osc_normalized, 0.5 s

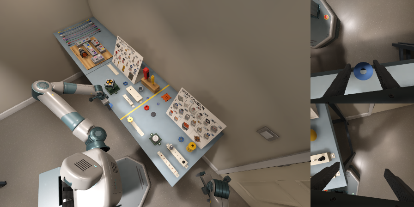R 602 -239 163, 0 0 -100, 0 -100 0, 128. L 132 621 11, -1 0 -100, -34 94 0, 64. Base. Camera 342 -123 1173, 16 46 -87, 94 -34 -1

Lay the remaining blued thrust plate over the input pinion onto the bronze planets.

[0.000, 0.000, 0.000, 0.000, 0.000, 0.000, -1.00, -0.003, 0.000, 0.000, 0.005, -0.007, 0.000, 0.03, 0.000, 0.000, 0.000]
